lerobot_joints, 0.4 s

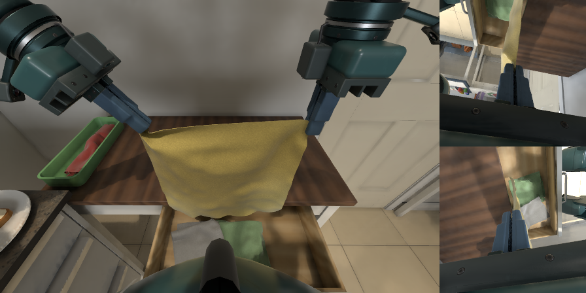R joints 130 43 -96 113 -53 98 -18, 339 -147 1121, -1 0 -100, -100 0 1, 2. L joints 140 60 -112 120 141 -67 145, 339 124 1127, 1 -58 -81, 100 0 1, 2. Torso joints 345. Base. Head 0 42. Camera 113 0 1280, 74 0 -67, 0 -100 0
{"right_j1.pos": 130.4, "right_j2.pos": 42.5, "right_j3.pos": -95.7, "right_j4.pos": 113.4, "right_j5.pos": -53.4, "right_j6.pos": 98.2, "right_j7.pos": -17.9, "right_grip.pos": 2, "left_j1.pos": 140.0, "left_j2.pos": 59.7, "left_j3.pos": -111.7, "left_j4.pos": 120.5, "left_j5.pos": 140.8, "left_j6.pos": -67.1, "left_j7.pos": 145.2, "left_grip.pos": 1, "t1.pos": 344.9, "forward.pos": 0.0, "left.pos": 0.0, "turn_left.pos": 0.0, "pan.pos": 0.0, "tilt.pos": 41.9}

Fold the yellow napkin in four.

{"right_j1.pos": 127.1, "right_j2.pos": 40.3, "right_j3.pos": -96.9, "right_j4.pos": 106.9, "right_j5.pos": -57.4, "right_j6.pos": 98.5, "right_j7.pos": -22.8, "right_grip.pos": 3, "left_j1.pos": 136.2, "left_j2.pos": 55.3, "left_j3.pos": -112.2, "left_j4.pos": 113.2, "left_j5.pos": 139.6, "left_j6.pos": -67.8, "left_j7.pos": 141.5, "left_grip.pos": 3, "t1.pos": 345.2, "forward.pos": -0.1, "left.pos": 0.0, "turn_left.pos": 0.0, "pan.pos": 0.0, "tilt.pos": 42.0}
